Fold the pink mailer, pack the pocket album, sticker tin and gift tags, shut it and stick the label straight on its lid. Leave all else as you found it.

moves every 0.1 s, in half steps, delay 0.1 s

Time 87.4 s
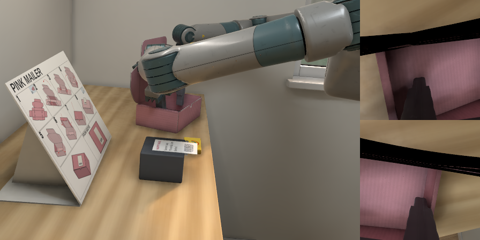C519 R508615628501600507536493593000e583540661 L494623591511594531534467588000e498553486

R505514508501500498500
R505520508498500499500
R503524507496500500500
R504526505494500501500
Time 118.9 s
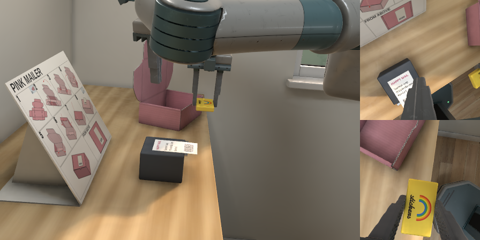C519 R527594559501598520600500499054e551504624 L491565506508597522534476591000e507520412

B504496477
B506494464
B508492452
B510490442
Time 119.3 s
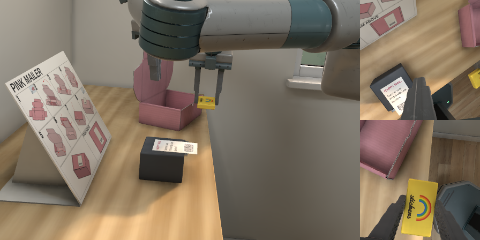C519 R530593568502598520600500493054e557504631 L490565517510597522540476588000e500520422

R503498502499500502500 L504498500500500500500 B511489434
B511488428
B512487424
B512486423
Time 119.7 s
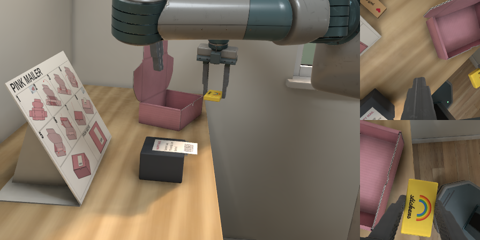C519 R539594594505598519596500474054e579504651 L490566552514597520556476579000e483520456

B512487425
B511488429
B510489435
B509491444
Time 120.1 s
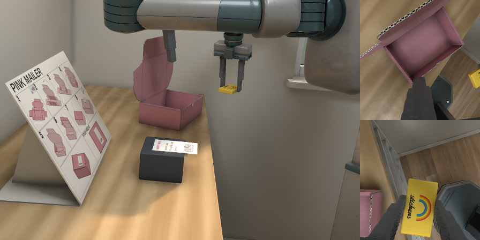C519 R557594622509598517588500453054e608504668 L500566591518597516572476565000e471520499

B507493456
B505495468
B503497481
hold
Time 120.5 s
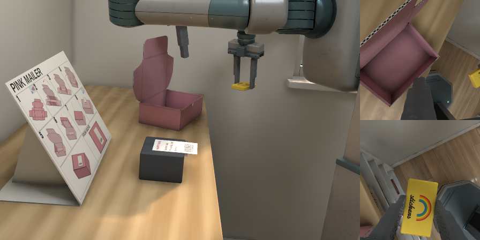C519 R571594636511598516581500441054e627504675 L510566613520597513580476554000e469520526

L501498498
hold
hold
hold
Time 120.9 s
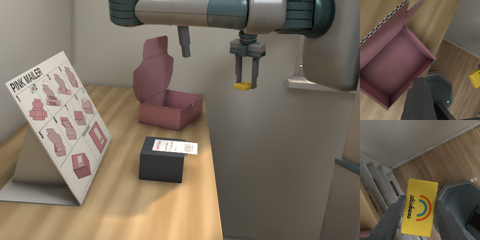C519 R572593637512598516580500440054e629504676 L511566615520597513581476553000e469520529

L475458491498482503540
L445418479494464506540
L422386469492452509540
L421380468492450509540
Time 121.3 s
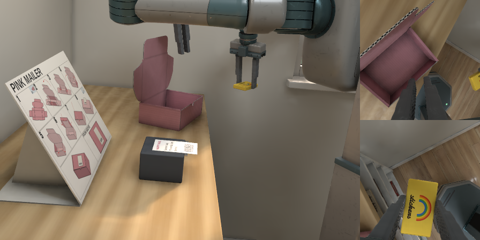C519 R572594637511598515580500440054e629504676 L507560614517598514576478561031e469517527

L418380469491448511540
L415388469491446511515e503446492
L406424465490438512500e504450483
L396470459489432514500e503464469
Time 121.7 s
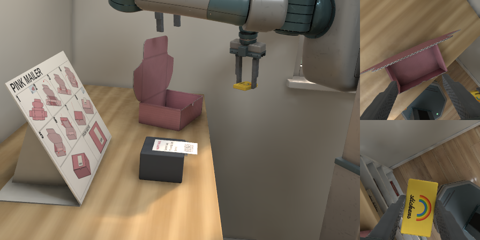C519 R572593637512598516580500440054e629504676 L491539609508599513554485583084e469508525

L389526455489430514500
L389564455489432514500
L393586455490434512500
L397592457490434512500
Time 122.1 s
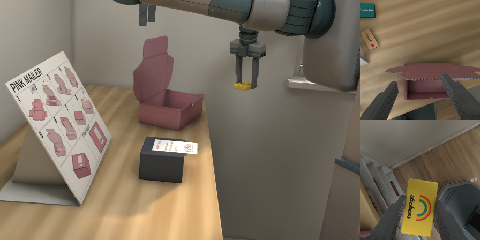C519 R572593637511598516580500440054e629504676 L472540601497600507516494598084e469505518

L397594457489434514500
L399592457489434514500
L399594457489434514500
L398592456490434515500e500522504
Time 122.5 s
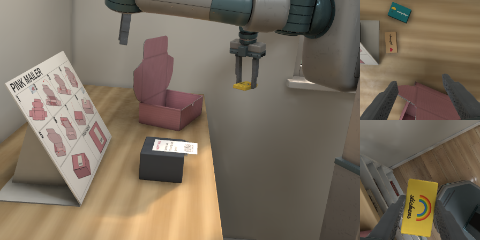C519 R572593637511598516580500440054e629504676 L453557594489599497476501597084e469511514

L398594456490434515500
L398592456490434515500
L401594455489434514500
L402592456489434514500
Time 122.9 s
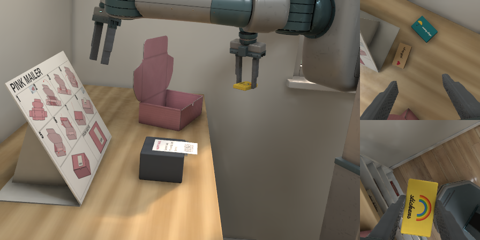C519 R572593637511598516580500440054e629504676 L435573586486598485439504579084e469515515

L404594457489434514500
L406596458491438513500
L422606466492448512500
L441608474494460510500e507546574
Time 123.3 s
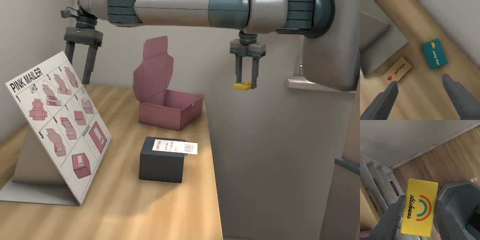C519 R572594637511598516580500440054e629504676 L417590579488595472412503548084e469521524

L468578484497478508500
L487538494498490506500
R504498498
hold
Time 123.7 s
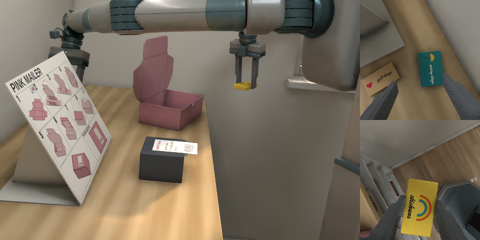C519 R572594637512598516580500440054e629503676 L408605575490594467405501531084e470527532

hold
hold
L503498499
L501498498
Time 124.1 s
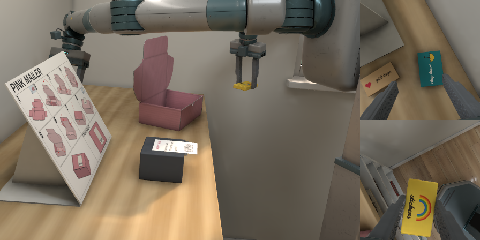C519 R572593637511598516580500440054e629504676 L409605575489594467405500531084e470527532

L500498500
hold
hold
L503498499
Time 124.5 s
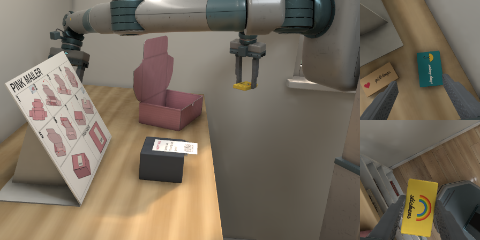C519 R572593637512598516580500440054e629504676 L408606575489594467405500531084e470527533

hold
hold
L486510500500504500500
L470524502500508500500
L463540502500508500500
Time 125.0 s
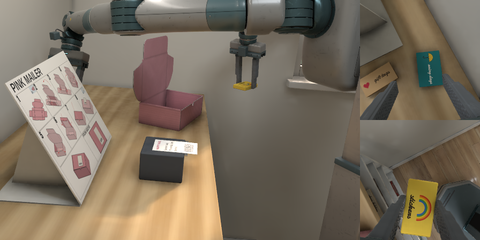C519 R572593637511598516580500440054e629504676 L407606575489594467405500531084e470527534

L469550499
L483554494501504503500
L492552490
L499544490
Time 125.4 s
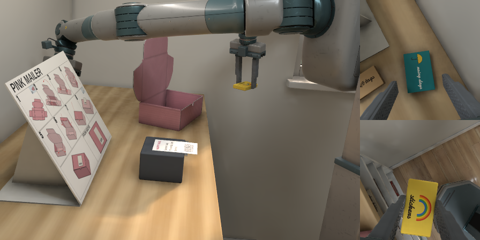C519 R572594637512598516580500440054e629504676 L401615576489594468406501535084e472532542

L501530491
L503516495
L504504498500500500500
hold
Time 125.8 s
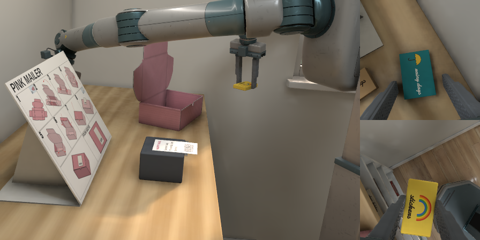C519 R572593637511598516580500440054e629503676 L400622574488594468407500536084e473536543

L504496498500500500460
L504496498500500500460
L504496498500500500460
L506496499500500500490
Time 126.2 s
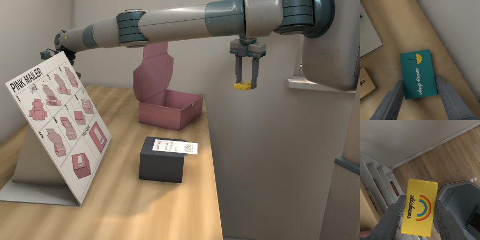C519 R572593637511598516580500440054e629503676 L400622574488594468407500536057e473536543

L506496499500500500490
L506496499500500500490
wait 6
R501498498
R499498497 L507494497
hold
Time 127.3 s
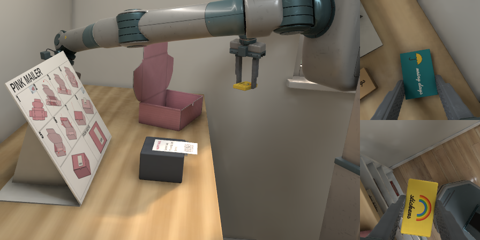C519 R572593637511598516580500440054e629504676 L400622574488594468406500535057e473536543

hold
R503498499
hold
L503492499
L503478499
L501454498
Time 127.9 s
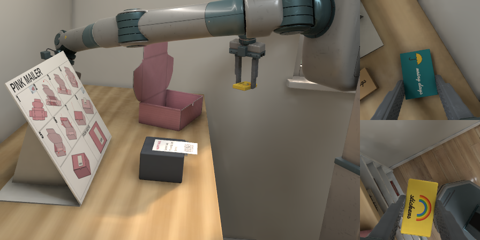C519 R571594637511598516580500440054e629504676 L401622574488594468406500535057e473536543

L501414498
L506380499e489442476
L522366495e488432456
L544370488
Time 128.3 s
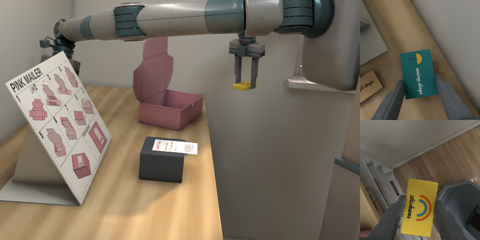C519 R571594637512598516580500440054e629504676 L400610574488594468407500536057e471530539

L573394478
L599422471
L619444467
L628452464
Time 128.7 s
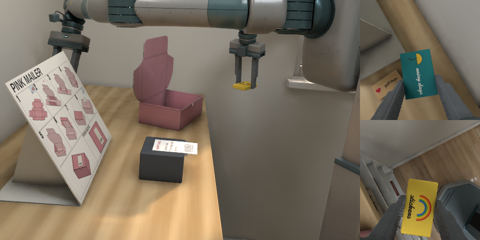C519 R571594637512598516580500440054e629504676 L411590572487594468407499536057e469520523

L634460458
L635470449
L628492435
L619512419
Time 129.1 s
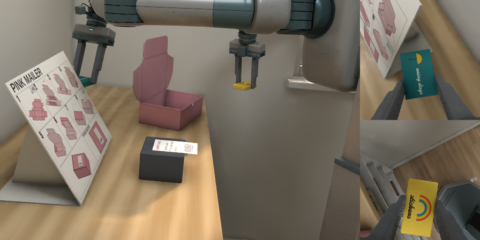C519 R571594637512598516580500440054e629504676 L433583565486594468407498536057e470518505

L609530408
L604540401
L602542401
L598542404
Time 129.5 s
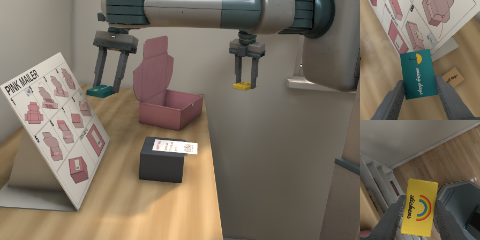C519 R571594637511598516580500440054e629504676 L452587550487594468407499536057e475518487

L574530429
L544516462
hold
hold
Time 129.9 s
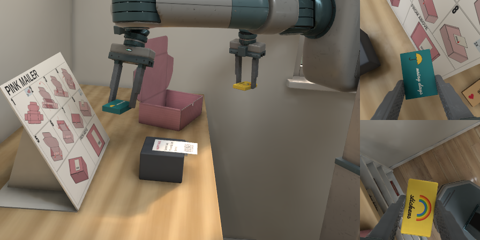C519 R572593637511598516580500440054e629504676 L465593536487594468407499536057e480516474

hold
hold
hold
hold
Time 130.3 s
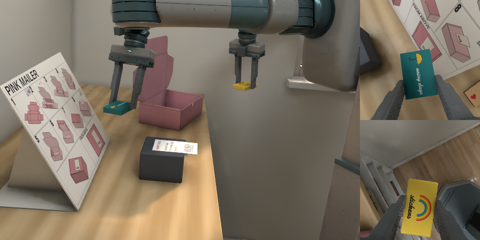C519 R571594637512598516580500440054e629504676 L465593537488594468406500535057e480516474

L501498498
hold
L501498498
hold
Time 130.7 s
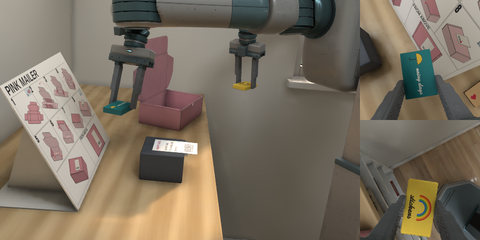C519 R571594637511598516580500440054e629504676 L465593536488594468407500535057e481516474

hold
B498500503
B491502516
B482504533
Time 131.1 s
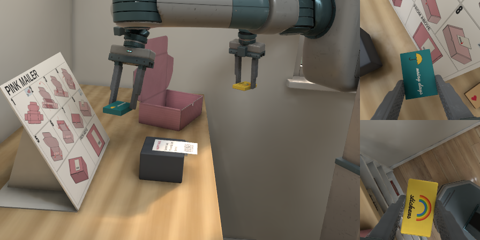C519 R571594636511598515581500441054e629504675 L465593535488594467406500535057e481516474

B474505547
B472505550
B476505543
B485503526
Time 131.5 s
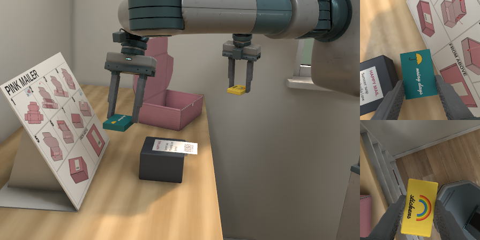C519 R562593615509598518588500452054e615504664 L471594500493594467402500522057e494516445

hold
hold
hold
hold
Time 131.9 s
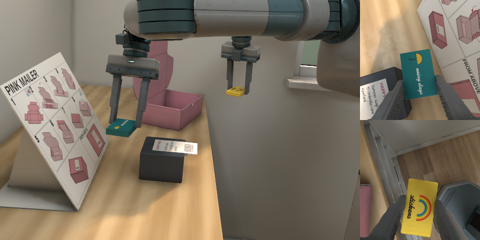C519 R561594613509598517589500455054e611504660 L473593496494594466402500519057e498516437

hold
hold
hold
hold
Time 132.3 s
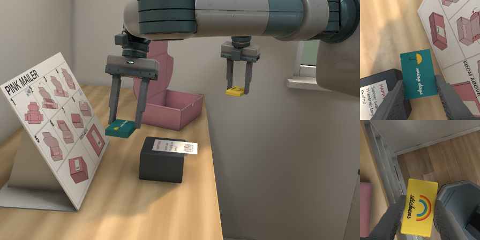C519 R561593611509598518589500455054e610504659 L473593494494594467402500519057e499516436

hold
hold
hold
hold
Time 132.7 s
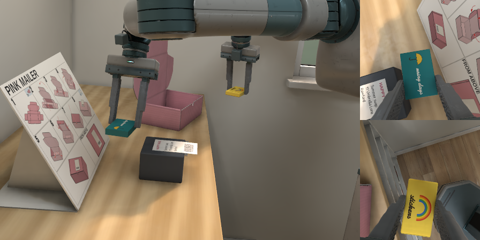C519 R561594612509598517589500455054e611504660 L473593495494594466402500519057e498516436

R485496526499474502500 L515498547500524500500
R468496553499446502500 L527500598500548500500
R456496576499428502500 L537500635500566500500
R453496581498422503500 L540500645500570500500
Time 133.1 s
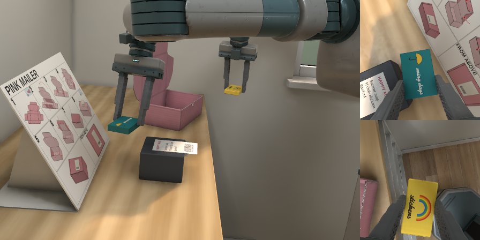C519 R557593617505598518596500473054e613504661 L475594504488594468407500536057e495517441

R451494576498422503500 L539502642500570500500
R452490571498422503500 L541502640500570500500
R452490571500422504500 L541502640500570500500e454522623
R452492574500420504500 L542500641503570499500
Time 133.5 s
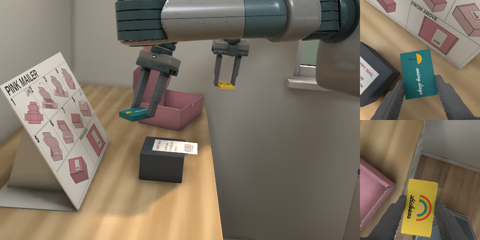C519 R548593630495599516598501520054e619504665 L482594530475594475430501572057e485523460

R452494574500420504500 L542500646503570499500
R454494575500420504500 L543500644503570499500
R453492572500422504500 L543500644500570500500
R455492571498422503500 L543500644500570500500e488514618
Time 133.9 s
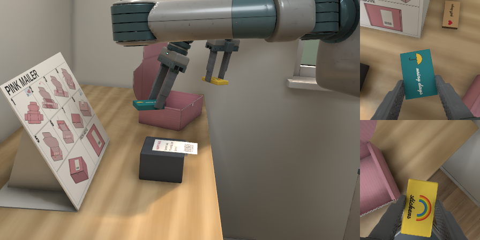C519 R539592644487599511577504564054e624506669 L489595555468594488467500594057e479526482

R455492571499422502500 L546502643502570501500e493504614
R458494566501426503500 L546502643502570501500e497502608
R471494545501448503500 L546500643503570499500
L544500635503566499500
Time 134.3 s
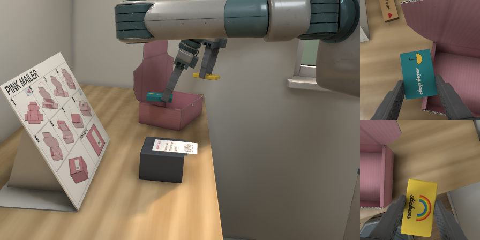C519 R531591656483599502541505591054e625510670 L496596581466594503510501600057e478528503

L532498594502546501500
R504496498502498501500 L517498547502524501500
hold
hold
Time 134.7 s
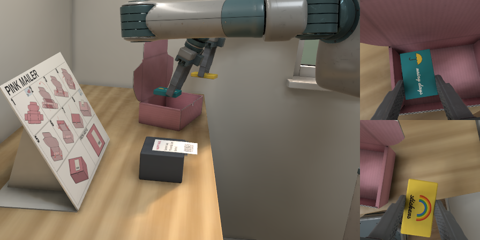C519 R530591658482598501534505594054e625511670 L501596597468594512535500594057e479529516

R503498499
hold
hold
hold
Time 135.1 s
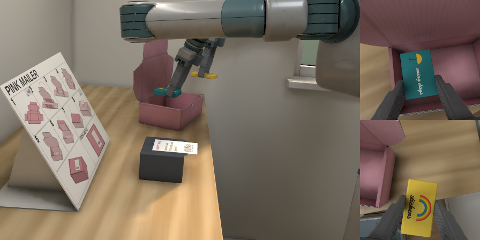C519 R530591658482598501534505594054e625510670 L501596596468594512535500594057e479529515

R503498499 L503498499
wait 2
L497532501500502500500
L491568503
L489596502500502500500e507544497
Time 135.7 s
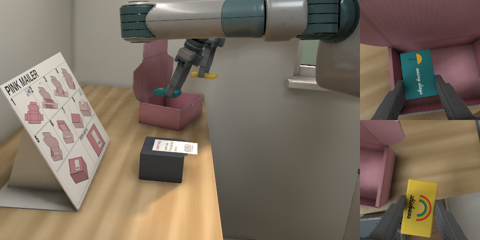C519 R530591658482598501534505594054e625511670 L500597597468594512535500594057e479529515

L490598505
L493584503
L496566502
L497542501
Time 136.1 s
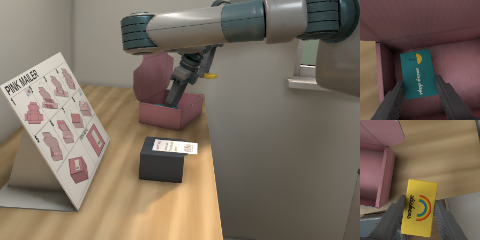C519 R530591658482598501534505594054e625510670 L498614597468594512536500593057e480537515

L500528500
hold
L503506499500500500511
hold
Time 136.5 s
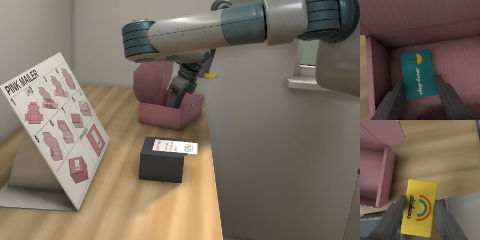C519 R530591658482598501534505594054e625510670 L497621598468594512536500593057e481541515

hold
hold
L503478499
L507454497
L511416498
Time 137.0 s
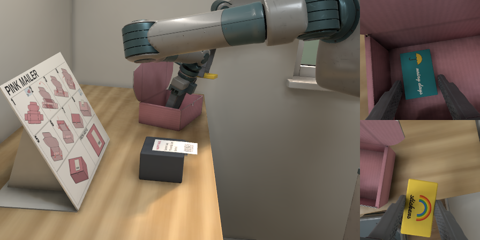C519 R530591658482598501534505594054e625511670 L498621598468594512536500593068e481541515

L514388493500498500540e489444502
L507376474500488500540e486436489
R502498494 L496386450501474498540e488442474
R489504455502500501500 L476424418502456497512e491464444
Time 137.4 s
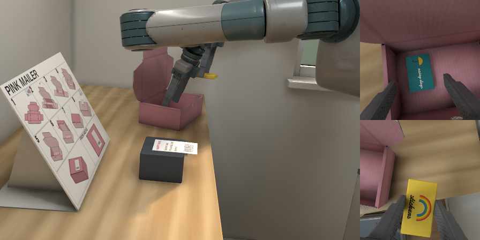C519 R530591658482598501534505594054e625510670 L499604596468594512534499594104e479532514

R474508412 L459462393502440497500e493484419
R461514380504502500500 L450492375503430495500e498496406
R456512372504502500500 L447502371503426495500e501496398
R447514375504502500500 L449506372503426495500e506496394
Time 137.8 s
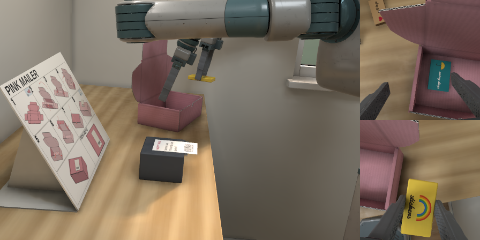C519 R526592646482598503535504594054e619511666 L493594580468595504503497600116e478528500

R437512388504500500500 L450504375502426494500e510494395
R414514412504500500500 L447504387503426495500e513490402
R401510439 L440504402503426495500
R423506467 L425504435503426495500
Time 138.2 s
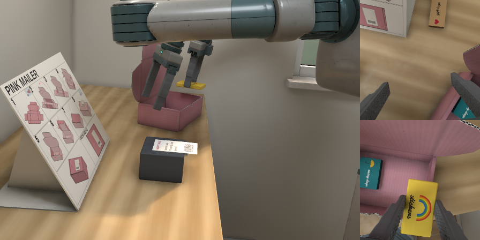C519 R514595626482598506535501594054e603512654 L483596558472596492458495591116e479526481

R461502487 L410504470503428495500
R493498500502500504500 L397502505503428495500
L390502527503428495500
R505496503 L386502536503428495500
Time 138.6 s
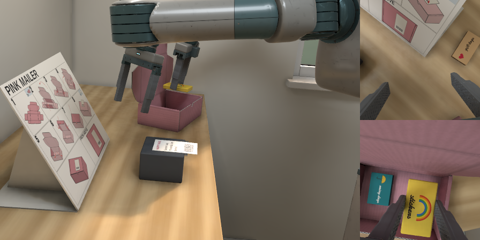C519 R504597621482598507535500594054e595514645 L467597550482597484422496563116e480526476

L382504539504428498500
L381504537504428498500e489504591
L384508540504430498500
L401530536503438499500
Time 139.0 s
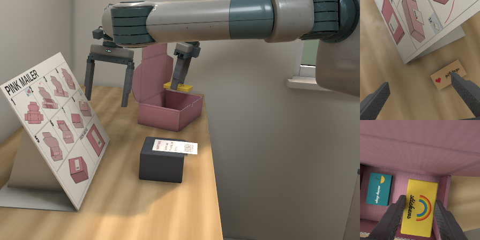C519 R504596622481598507535500594054e595514646 L446598556494598480403499523116e478528489

L423552531503450502500
L455548518502470504500
L478526508502488504500
hold
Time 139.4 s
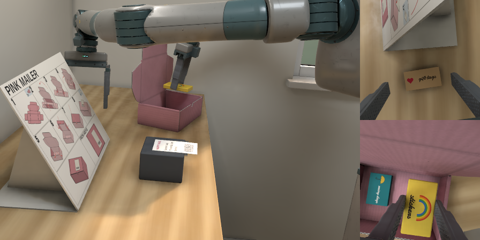C519 R504596622481598507535500594054e596514646 L431605562503598481401501489116e478531504

hold
L504496500
hold
hold
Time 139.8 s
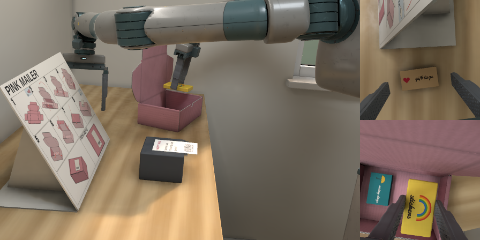C519 R504596621481598507535500594054e596514646 L430606562502598481401500489116e478531504

L503496502
hold
hold
hold
